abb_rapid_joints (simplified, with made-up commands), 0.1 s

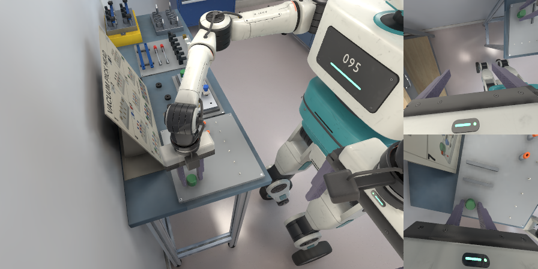R joints 89 9 -96 70 -89 84 -33, 519 -16 25, 0 0 -100, -100 -9 0, 40. L joints 144 61 -116 119 -58 98 -126, 340 275 249, 0 0 -100, 0 -100 0, 128. Torso joints 362. Base. Camera 568 323 653, -16 -60 -78, -95 30 -4
T_ROB_R: MoveAbsJ [89.0,8.6,-96.5,70.1,-88.7,83.6,-33.5], v10, fine, tool0;
T_ROB_R: g_MoveTo 39.9;
T_ROB_L: MoveAbsJ [144.4,61.3,-116.2,119.0,-57.8,98.3,-125.8], v10, fine, tool0;
T_ROB_L: g_MoveTo 128.0;
Set_torso [362.4];
Set_base [0.0,0.0,0.0];

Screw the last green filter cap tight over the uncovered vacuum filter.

T_ROB_R: MoveAbsJ [88.8,8.6,-96.6,70.0,-88.9,83.3,-33.5], v30, fine, tool0;
Set_base [-0.2,0.0,0.0];
